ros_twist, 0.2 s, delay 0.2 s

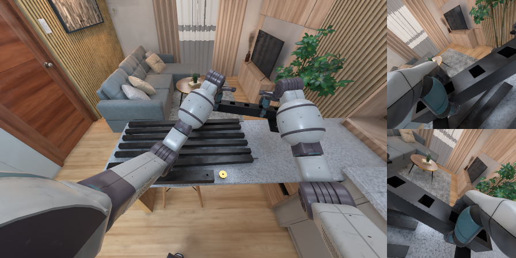R 904 -155 1004, 0 -1 -100, 99 10 0, 50, tips 22 25 153, 30 95 155, 6 96 155. L 872 127 1002, 0 -1 -100, -99 -11 0, 49, tips 21 -25 153, 29 -95 155, 7 -95 155. Base. Head 20 46. Camera 150 27 1514, 65 24 -72, 34 -94 0

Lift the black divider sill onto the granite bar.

right_twist: {linear: {x: 0.000, y: 0.000, z: 0.000}, angular: {x: 0.00, y: 0.00, z: 0.00}}
right_gripper: {position: 0.035}
right_thumb: {thumb_x: 0.000, thumb_y: 0.000, thumb_z: 0.000}
right_index: {index_x: 0.000, index_y: 0.000, index_z: 0.000}
right_middle: {middle_x: 0.000, middle_y: 0.000, middle_z: 0.000}
left_twist: {linear: {x: 0.000, y: 0.000, z: 0.000}, angular: {x: 0.00, y: 0.00, z: 0.00}}
left_gripper: {position: 0.035}
left_thumb: {thumb_x: 0.000, thumb_y: 0.000, thumb_z: 0.000}
left_index: {index_x: 0.000, index_y: 0.000, index_z: 0.000}
left_middle: {middle_x: 0.000, middle_y: 0.000, middle_z: 0.000}
cmd_vel: {linear: {x: 0.043, y: -0.158}, angular: {z: -0.05}}
head: {pan: 0.00, tilt: 0.00}
